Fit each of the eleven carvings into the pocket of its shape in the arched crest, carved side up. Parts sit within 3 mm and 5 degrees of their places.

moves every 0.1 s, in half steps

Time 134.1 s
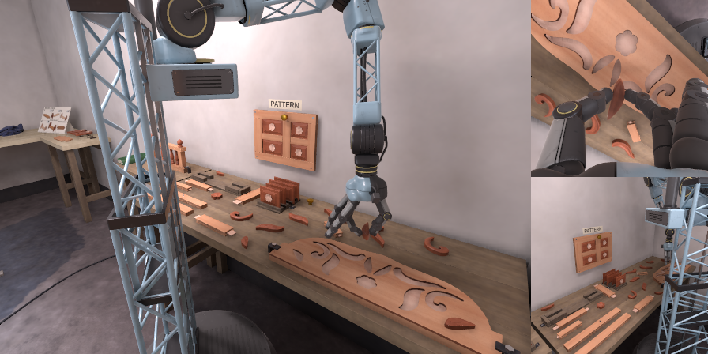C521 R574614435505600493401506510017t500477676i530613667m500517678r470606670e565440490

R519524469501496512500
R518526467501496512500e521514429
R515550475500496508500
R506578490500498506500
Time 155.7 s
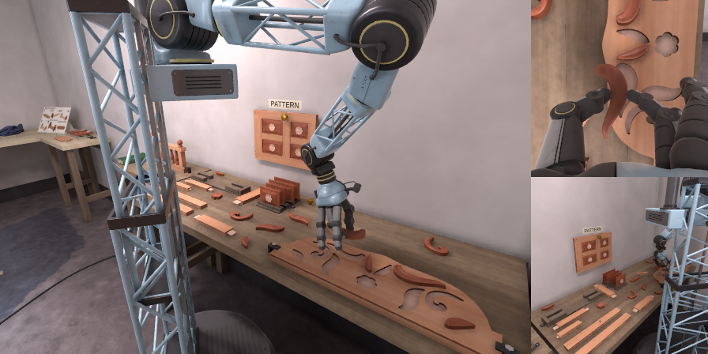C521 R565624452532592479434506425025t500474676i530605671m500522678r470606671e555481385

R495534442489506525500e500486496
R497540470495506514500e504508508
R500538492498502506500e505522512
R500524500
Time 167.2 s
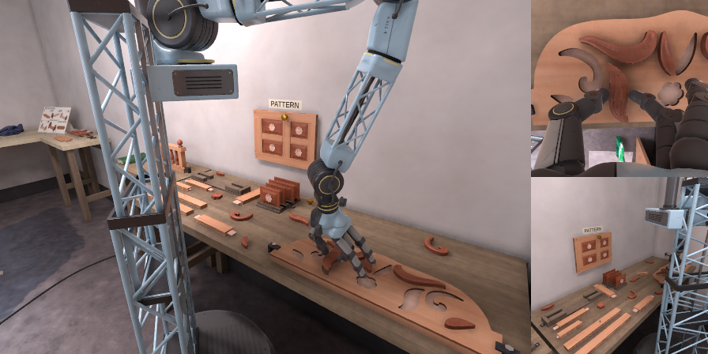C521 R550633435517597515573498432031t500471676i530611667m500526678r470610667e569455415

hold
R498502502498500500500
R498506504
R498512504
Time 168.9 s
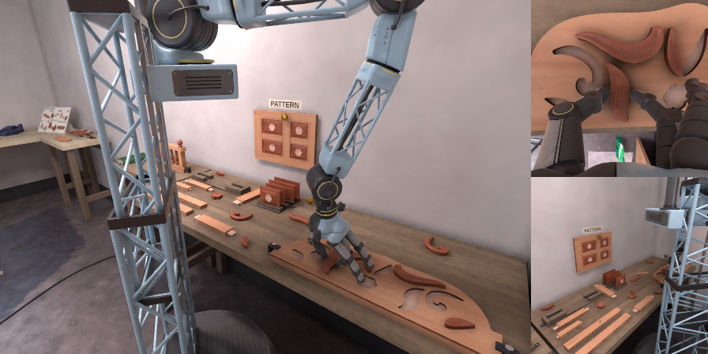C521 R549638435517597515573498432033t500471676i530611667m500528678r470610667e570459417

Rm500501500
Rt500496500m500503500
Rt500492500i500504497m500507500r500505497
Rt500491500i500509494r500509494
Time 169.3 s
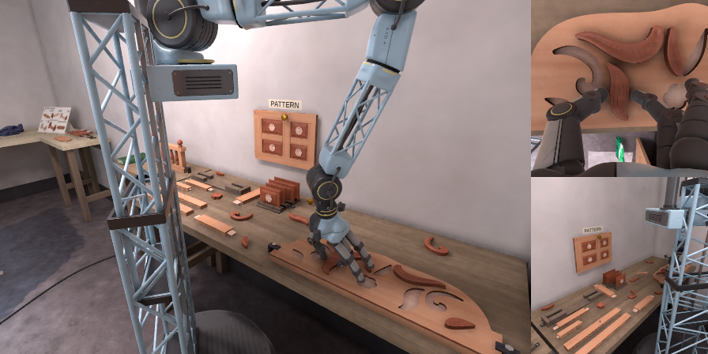C521 R549638435517597515573497432040t500467676i530612667m500530678r470611667e570459417

Rt500492500i500510493r500509494
Ri500508494r500509493
Rt500498500i500505496r500506495
Rt500502500r500504496
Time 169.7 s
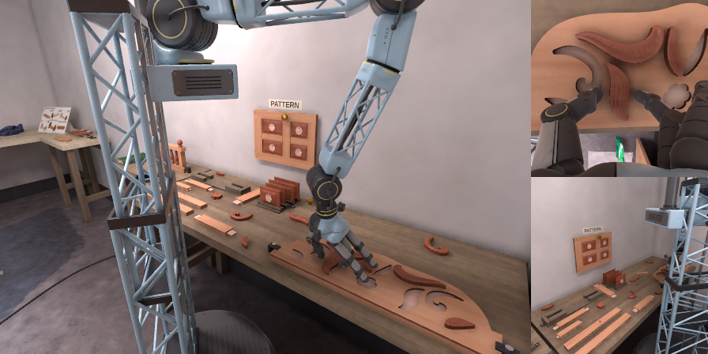C521 R549638435517597515573497432051t500460676i530622660m500534678r470621660e570459417

Ri500502498
Rr500502499
hold
Rt500501500i500503497
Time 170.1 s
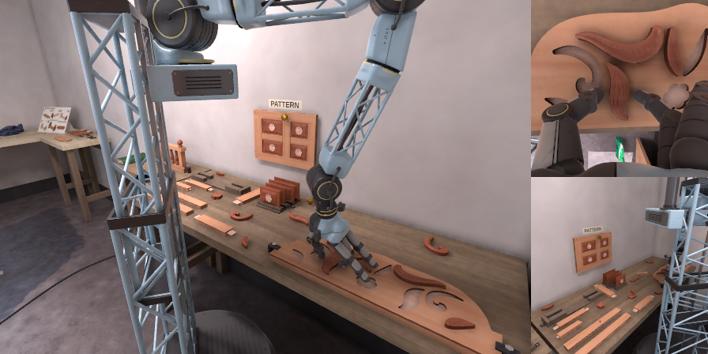C521 R549638435517597515573497432049t500462676i530622660m500535678r470625656e570459417

R500496500
R500482500
R498462500
R498438506498502496500
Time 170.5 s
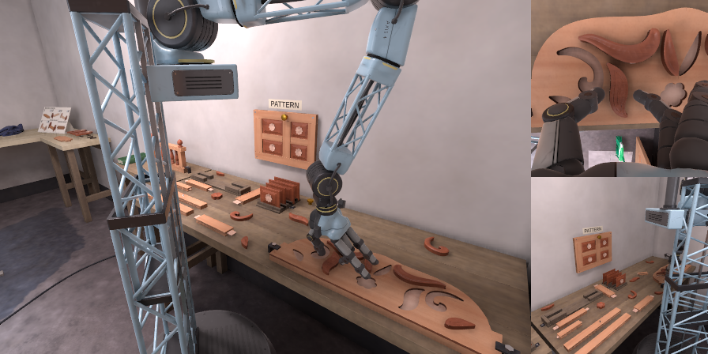C521 R549634435517597515573497432049t500462676i530622659m500535678r470625657e569455417

R497426514498508490500
R492438534499516480500e501472524
R484458551499524470500e509518526
R483466557498528464500e516550533
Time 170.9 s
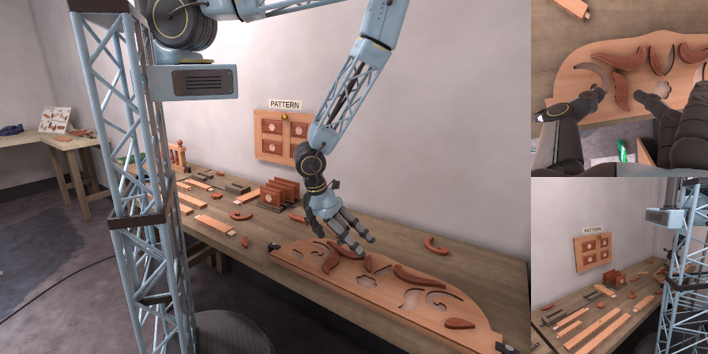C521 R548621440528595512567489426049t500462676i530622659m500535678r470625657e570449423

R479472575506532464500e515576521
R474482595518538467500
R471492609529540475500
R471498617535536488500
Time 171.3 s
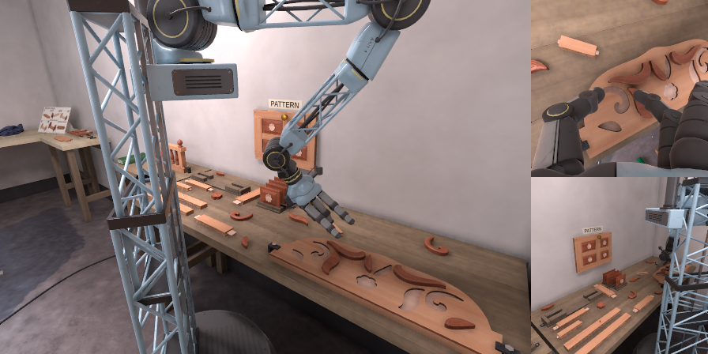C521 R543615461554584508538485409049t500462676i530622659m500535678r470625657e572467424

R472500625538534500500
R474502625540534506500
R474504625537534510500
R476508625531536517500
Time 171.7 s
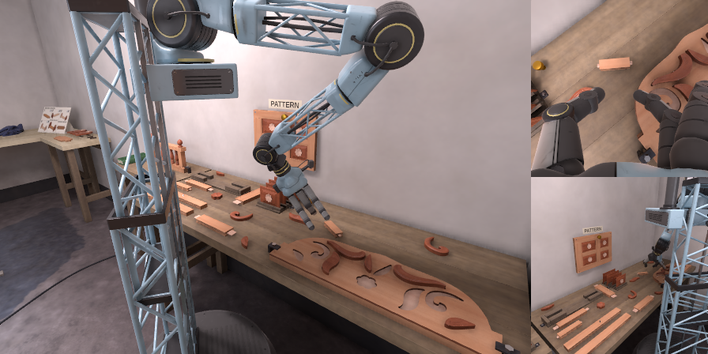C521 R538615488554583516513511401049t500462676i530622659m500535678r470625657e570484421

R477514615517536521500e491576518
R483518597499536524500e492574536
R486522583489536525500e497564554
R487530573485534523500e497556574
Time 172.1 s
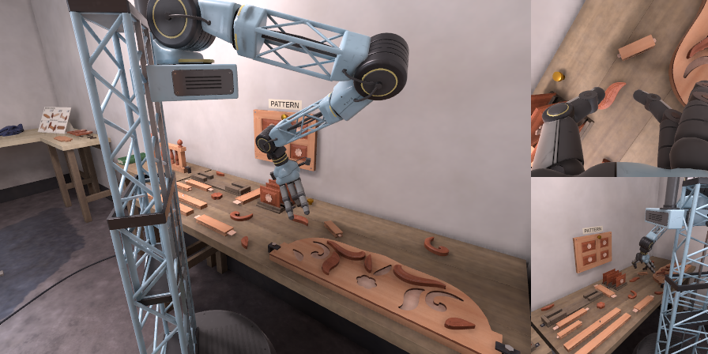C521 R534619507544589507486515402049t500462676i530622659m500535678r470625657e568500429

R489548561479532521500
R492554542479524515500e494548580
R495548520488512509500e497524556
R498534502e499506524
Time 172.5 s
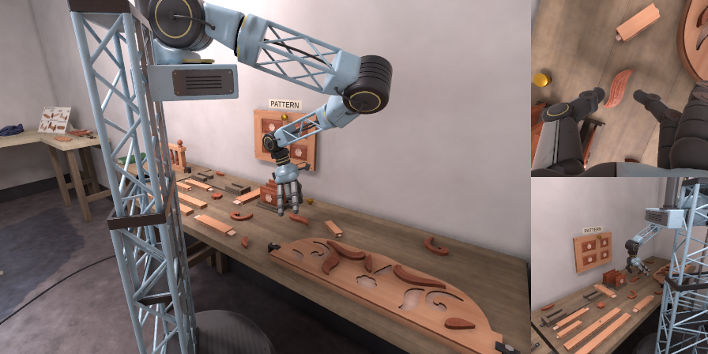C521 R532630518531594485464497407049t500462676i530622659m500535678r470625657e568509445

R500516496
hold
hold
hold
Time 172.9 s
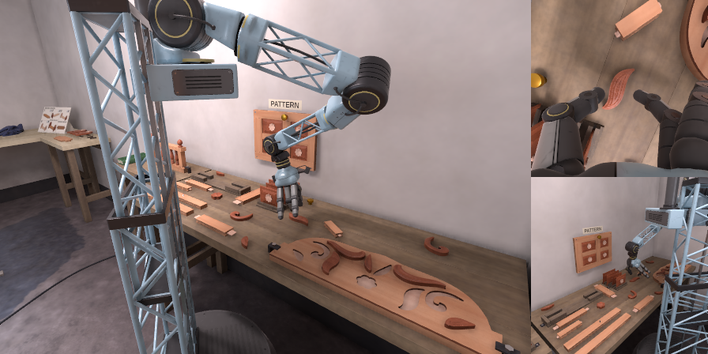C521 R532632518531594486464497407049t500462676i530622659m500535678r470625657e567510445

hold
R504510500
R506524500
R506540500
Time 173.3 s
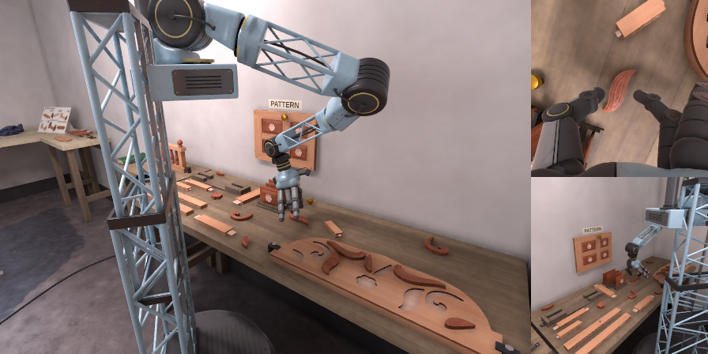C521 R532636518531594486464497407049t500462676i530622659m500535678r470625657e567511446

R506546500
R504540500
R500528500502500498500
R500514500
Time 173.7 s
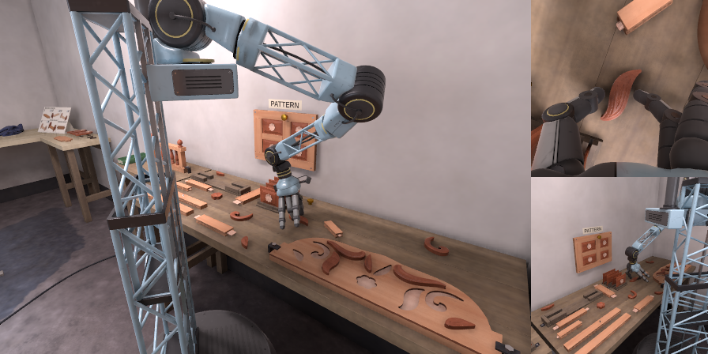C521 R533643518532594486464498407049t500462676i530622659m500535678r470625657e565515447

hold
R500500500
hold
Rt500502500i500502498m500498500
Rt500505500m500495500
Rm500495500
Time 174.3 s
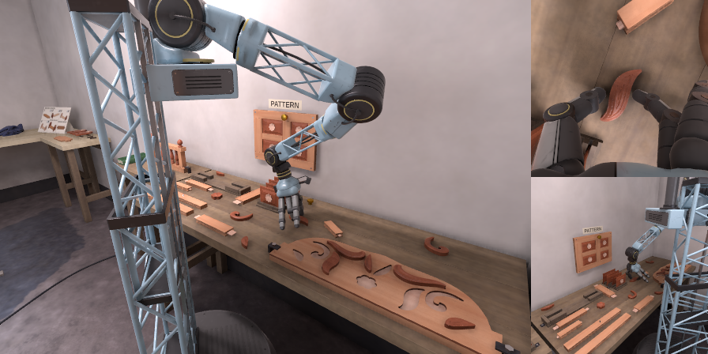C521 R533644518532594486464498407043t500465676i530621660m500532678r470625657e565516447

Rt500505500i500503497m500495500
Rt500505500m500495500
Rt500505500m500495500
Rt500505500m500495500
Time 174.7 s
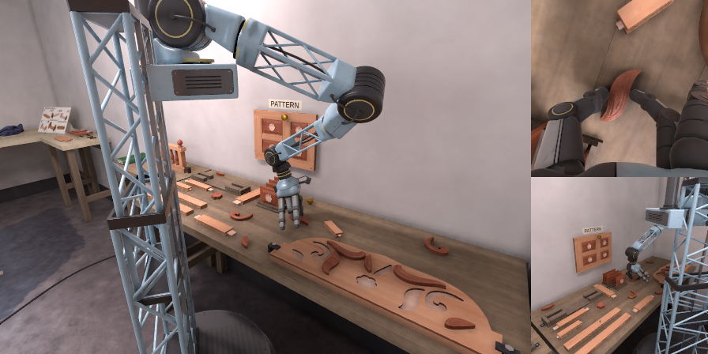C521 R533644518532594486464498407033t500470676i530621661m500527678r470625657e565516447

Rt500501500m500499500
Rt500502499i500502498m500495498r500498502
Ri500499500r500495504
R500496500t500504499i500498501m500494498r500494505
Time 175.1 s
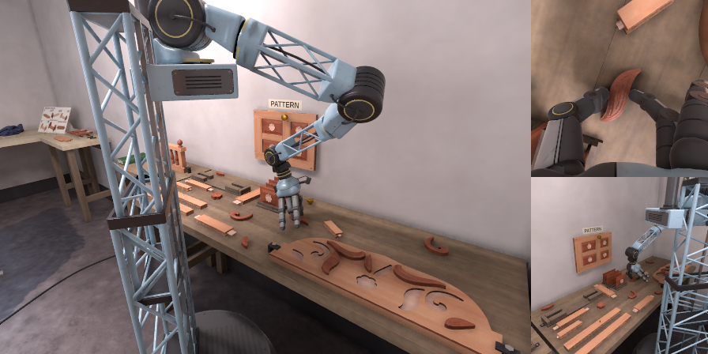C521 R533644518532594486464498407032t500470676i530619662m500526678r470623659e565516447

R500480500i500499501m500495499r500495504
R500458500r500493505
R502430498i500503498e515460483
R504410492502496500500i500501499r500494504e519444471
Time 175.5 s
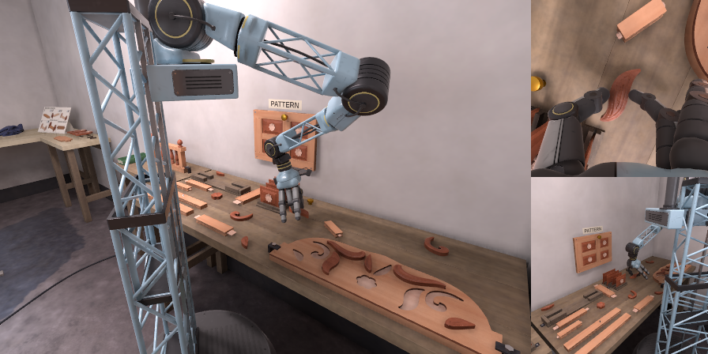C521 R533632518532594487465499407032t500471676i530617664m500526678r470614665e567510445

R516410463506484496500e519422445
R531420434512472489500e516404417
R544438408511462483500i500498501r500498501e509396397
R551454391509458480500
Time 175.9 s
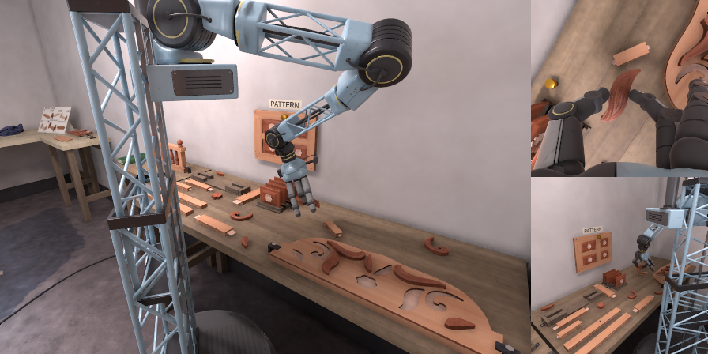C521 R541616503542591502487508401032t500471676i530615665m500526678r470611667e571491429

R555470385501458478500i500497502r500499501
R555482383495460478500i500496503
R557490383487464483500
R557494383479468487500
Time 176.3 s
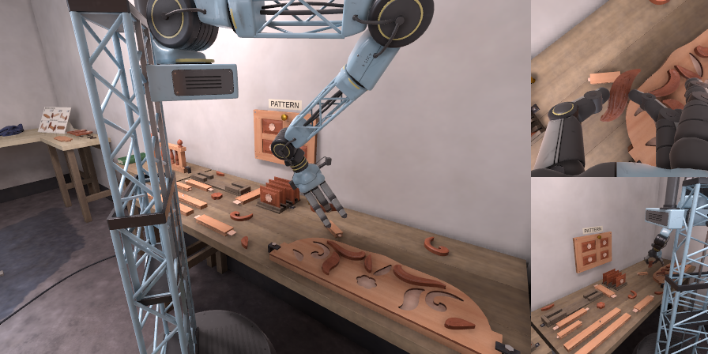C521 R553613478552584511518502402032t500471676i530611668m500526678r470611668e568471411

R559498385476472491500
R559500387476472495500
R561498385476470499500
R561498385476468503500
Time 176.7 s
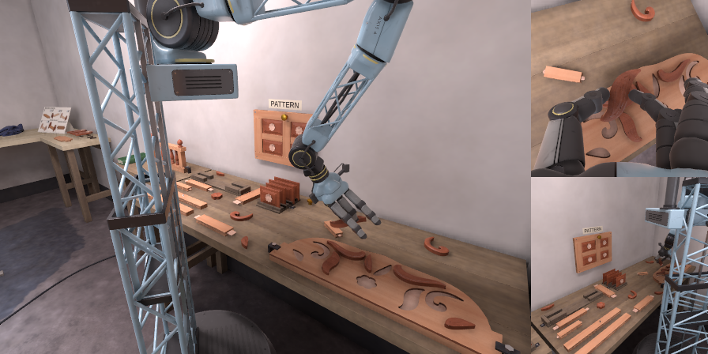C521 R566613453553584509540485409032t500471676i530611668m500526678r470610668e565454407

R561498385480466507500
R561498385482464509500
R561500383487462513500
R561504389491462516500
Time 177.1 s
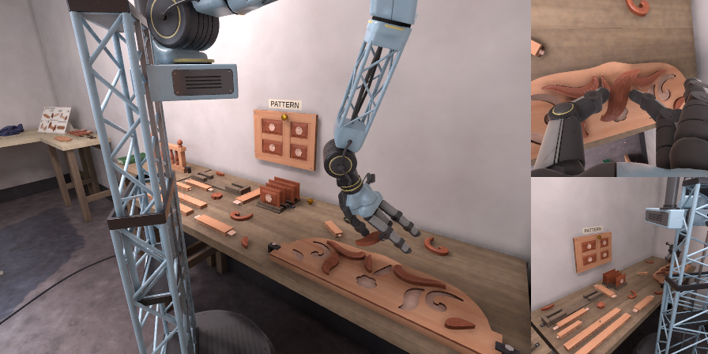C521 R579613428543589513565479427032t500471676i530611668m500526678r470610668e560439400

R552506403497464516500
R538508422501470514500
R533510430501472512500
R531512440503474512500
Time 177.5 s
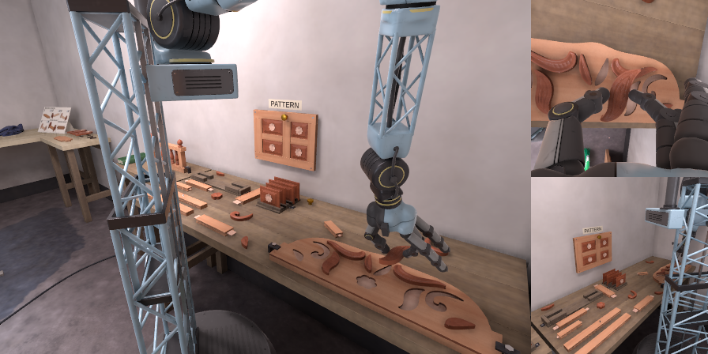C521 R588615411530593521582486444032t500471676i530611668m500526678r470610668e549438382

R526516451504480510500
R522518455504482508500
R520518459504482508500
R522518461504484508500e432570423
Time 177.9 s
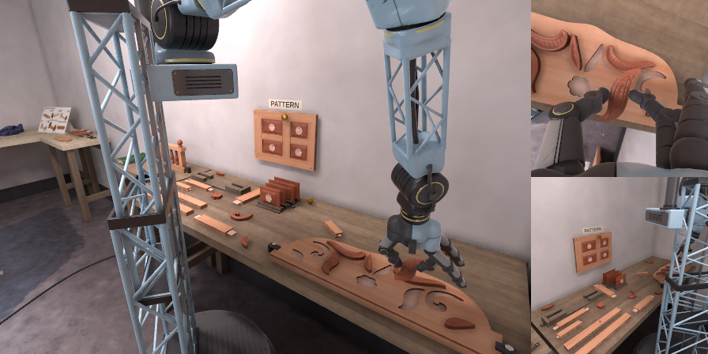C521 R592619402521594526589493455032t500471676i530611668m500526678r470610668e534449361

R518536467506486508500e454578448
R513558475504490506500e470588467
R508562490502494502500e489576486
R502548498e500548498
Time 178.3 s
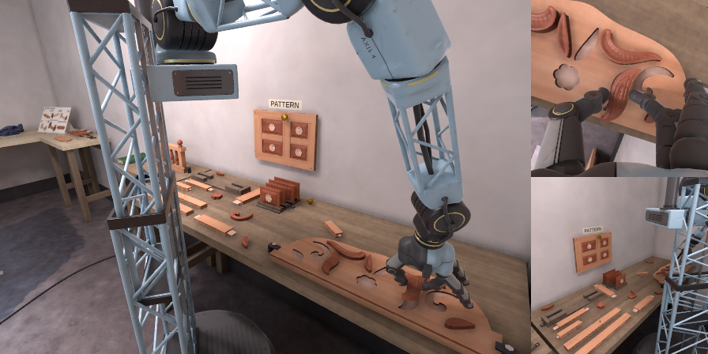C521 R595629397514594531593498463032t500471676i530611668m500526678r470610668e527467353

R500526502e504524504
Re506508502
hold
R498500500
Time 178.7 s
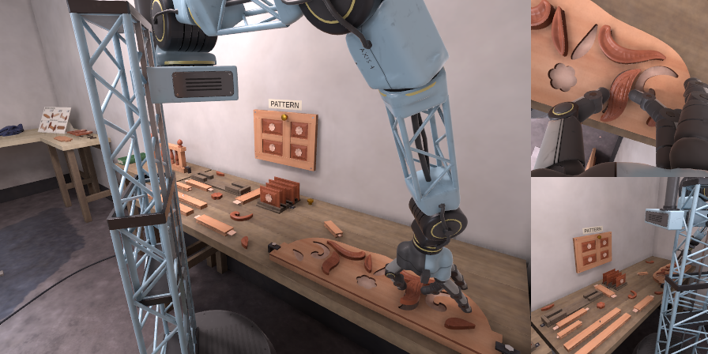C521 R595633397515594531593498463032t500471676i530611668m500526678r470610668e527470353

hold
hold
R500504502
R500510504
R500514504
